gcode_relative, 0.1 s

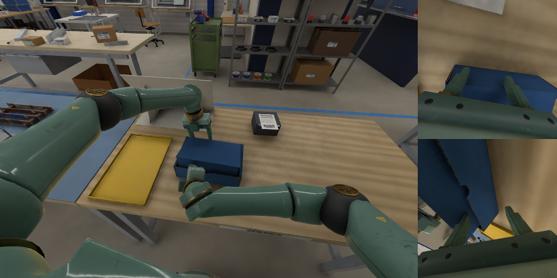R 390 169 923, 61 40 -69, -73 -6 -68, 69. L 594 196 920, 2 -18 -98, 9 -98 18, 70. Base. Head 17 46. Camera 126 23 1427, 67 20 -72, 28 -96 0

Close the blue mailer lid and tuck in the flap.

T1 G91 G1 X0.0 Y0.0 Z0.0 A0.0 B0.0 C0.0 S69.6
